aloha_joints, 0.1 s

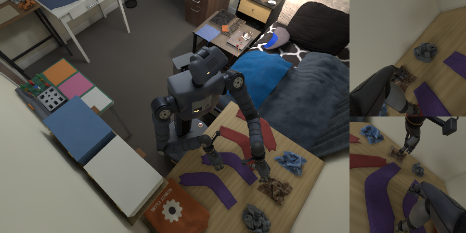R joints 19 14 -47 131 5 -101 34, 396 -19 107, 0 0 -100, 94 33 0, 86, tips 15 -4 124, 21 96 126, 4 98 125, -12 98 122, -28 98 106. L joints 33 22 -31 107 13 -95 40, 571 162 125, 0 0 -100, -99 -12 0, 86, tips 15 4 124, 21 -96 126, 4 -98 125, -12 -98 122, -28 -98 106. Torso joints 720. Base. Camera 553 -333 1310, -41 15 -90, 41 91 -3
[0.580, 0.375, -0.542, 1.872, 0.228, -1.654, 0.694, 0.90, 0.015, 0.004, 0.124, 0.021, -0.096, 0.126, 0.004, -0.098, 0.125, -0.012, -0.098, 0.122, -0.028, -0.098, 0.106, 0.332, 0.242, -0.829, 2.278, 0.079, -1.759, 0.601, 0.89, 0.015, -0.004, 0.124, 0.021, 0.096, 0.126, 0.004, 0.098, 0.125, -0.012, 0.098, 0.122, -0.028, 0.098, 0.106, 0.720, 0.000, 0.000, 0.000]

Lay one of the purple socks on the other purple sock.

[0.562, 0.374, -0.548, 1.854, 0.212, -1.625, 0.703, 0.69, 0.015, -0.007, 0.124, 0.021, -0.085, 0.126, 0.004, -0.086, 0.125, -0.012, -0.087, 0.122, -0.027, -0.089, 0.109, 0.302, 0.251, -0.853, 2.290, 0.049, -1.744, 0.613, 0.69, 0.015, 0.008, 0.124, 0.021, 0.086, 0.126, 0.004, 0.086, 0.125, -0.012, 0.087, 0.122, -0.027, 0.089, 0.109, 0.720, 0.000, 0.000, 0.000]
